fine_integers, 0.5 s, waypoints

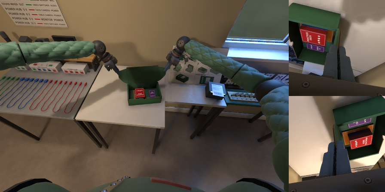R 861 -154 185, -10 44 -89, -99 -11 6, 2. L 825 180 185, -2 -45 -89, 100 7 -5, 2. Base. Head 0 50. Camera 144 0 754, 63 0 -77, 0 -100 0
86056,-15366,18458,-20867,18959,5578,203,82461,18023,18503,18935,20584,-5032,178,0,0,0,-19,8718

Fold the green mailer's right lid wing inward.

83511,-15087,18615,-16071,22672,4208,46,79608,17100,18757,13212,24027,-3652,20,-10,-7,-2,-26,8709
